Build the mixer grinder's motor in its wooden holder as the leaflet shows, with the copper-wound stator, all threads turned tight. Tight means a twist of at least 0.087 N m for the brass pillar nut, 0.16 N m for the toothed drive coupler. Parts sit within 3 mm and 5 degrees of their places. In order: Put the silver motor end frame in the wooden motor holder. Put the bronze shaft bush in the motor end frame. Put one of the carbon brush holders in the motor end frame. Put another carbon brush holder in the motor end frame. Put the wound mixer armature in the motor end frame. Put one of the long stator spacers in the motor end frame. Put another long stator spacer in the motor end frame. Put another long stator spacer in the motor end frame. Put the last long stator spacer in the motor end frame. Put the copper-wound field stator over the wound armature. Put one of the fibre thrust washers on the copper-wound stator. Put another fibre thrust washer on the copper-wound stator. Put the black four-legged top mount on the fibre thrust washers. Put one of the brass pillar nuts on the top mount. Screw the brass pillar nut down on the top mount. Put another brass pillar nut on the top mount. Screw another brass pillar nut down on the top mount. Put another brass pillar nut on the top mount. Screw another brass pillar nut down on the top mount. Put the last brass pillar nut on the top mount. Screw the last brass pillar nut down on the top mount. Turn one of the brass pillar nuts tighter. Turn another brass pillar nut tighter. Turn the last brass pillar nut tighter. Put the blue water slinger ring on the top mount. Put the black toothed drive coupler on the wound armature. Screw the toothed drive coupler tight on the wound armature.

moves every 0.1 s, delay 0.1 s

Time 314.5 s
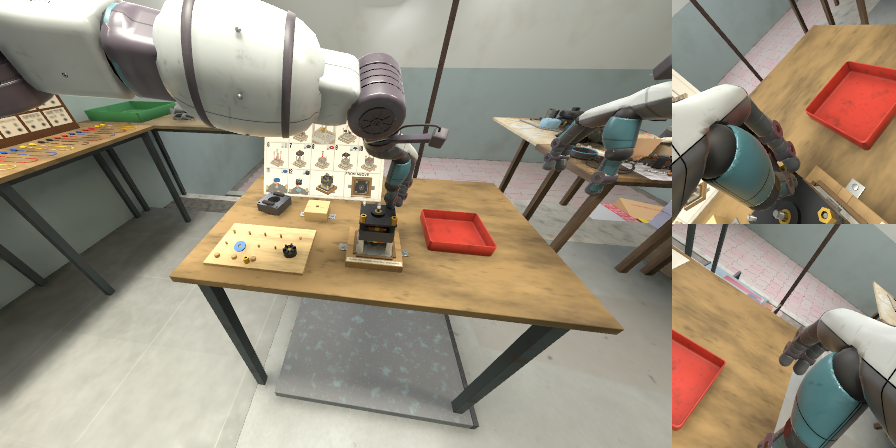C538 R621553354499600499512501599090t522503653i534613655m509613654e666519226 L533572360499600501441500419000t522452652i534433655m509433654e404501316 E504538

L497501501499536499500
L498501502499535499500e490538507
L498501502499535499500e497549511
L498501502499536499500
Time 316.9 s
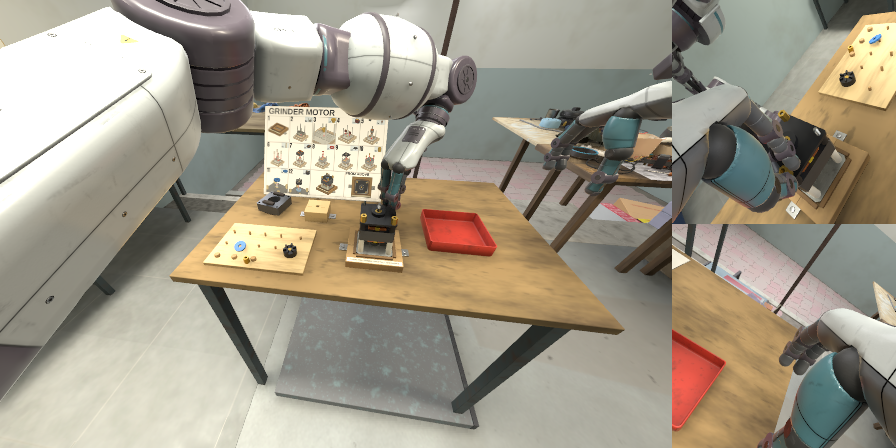C538 R621553354499600499512501599090t522503653i534613655m509613654e666518226 L534572362500600500562500579002t522454653i534432655m508432654e462505324 E504538

Lt500507500i501488500m500491500
Li500488499m500490500
Lt499503500i500495499m501494500
Li499501499m501499500
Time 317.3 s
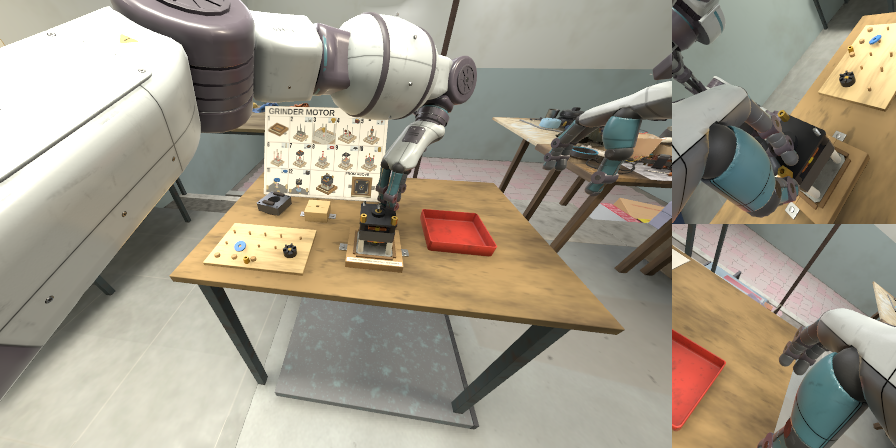C538 R621553354499600499512501599090t522503653i534613655m509613654e666518226 L534572362500600500562500579018t522461653i535421655m508423654e462505324 E504538

Li499503500m500502500
hold
Li500501500
Lt500499501
L500500500500493500500
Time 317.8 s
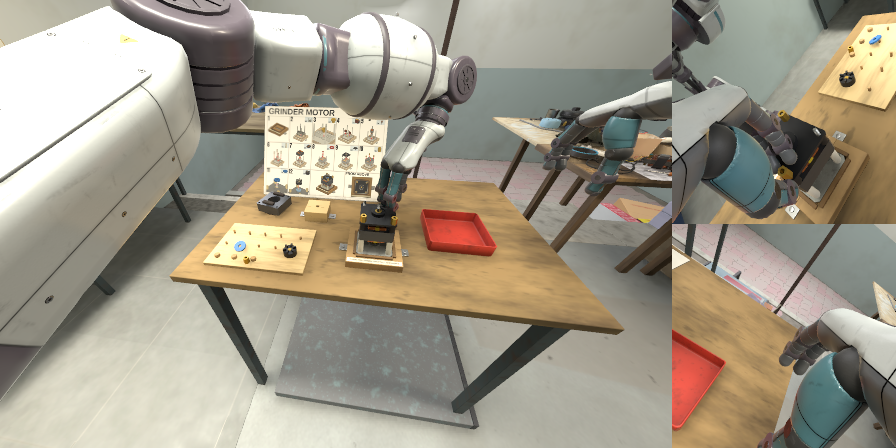C538 R621553354499600499512501599090t522503653i534613655m509613654e666518226 L534572362500600500562500579016t521461653i534424655m509424654e462505324 E504538

L499500501500473500500e489504503
L498501501500453499500e474502504
L497500501500444499500e459499503
L497499500499443499500e451498502
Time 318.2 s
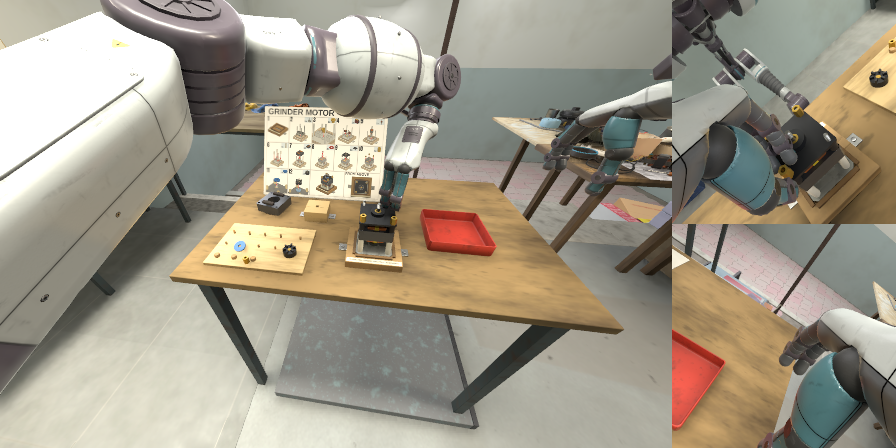C538 R621553354499600499512501599090t522503653i534613655m509613654e666518226 L534572362499600501520499598015t521460654i534424654m509424654e452505325 E504538

L497498499499444498500e440502501
L497499499499444498500
L498498499499443498500e435488489
L498499499500443498500e440475481
